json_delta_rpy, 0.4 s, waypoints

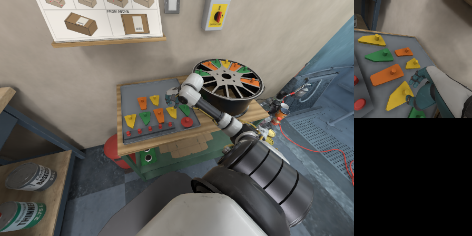R 464 -360 866, 0 0 -100, 99 13 0, 27, tips 15 26 124, 24 67 125, 6 68 125, -9 40 66, -21 39 60. Base. Head -40 49. Camera 93 -55 1371, 44 -42 -80, -63 -77 5

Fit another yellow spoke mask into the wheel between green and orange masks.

{"arm": {"position": {"x": -0.6, "y": 1.3, "z": -12.8}, "grip": 0.17, "thumb": {"thumb_x": 0.0, "thumb_y": 5.0, "thumb_z": 0.0}, "index": {"index_x": 0.0, "index_y": -5.0, "index_z": 0.0}, "middle": {"middle_x": 0.0, "middle_y": -5.0, "middle_z": 0.0}, "ring": {"ring_x": 0.0, "ring_y": 0.0, "ring_z": 0.1}, "little": {"little_x": 0.4, "little_y": 0.3, "little_z": -0.7}}, "base": {"forward": -0.1, "left": 0.1, "turn_left": 0.0}, "head": {"pan": 0.1, "tilt": 0.0}}
